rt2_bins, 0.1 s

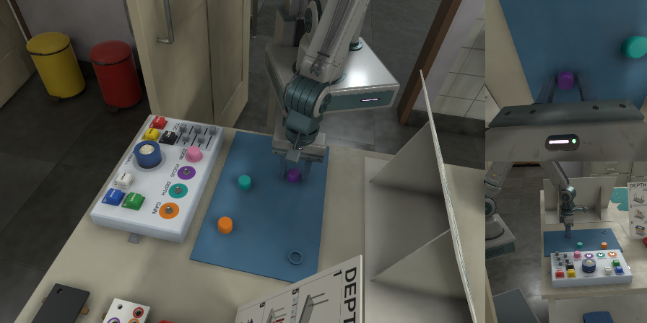R 439 -181 17, 0 0 -100, -38 -92 0, 41. Camera 959 -401 645, -67 12 -73, 17 99 1

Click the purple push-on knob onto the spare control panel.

0 128 128 128 128 128 128 253
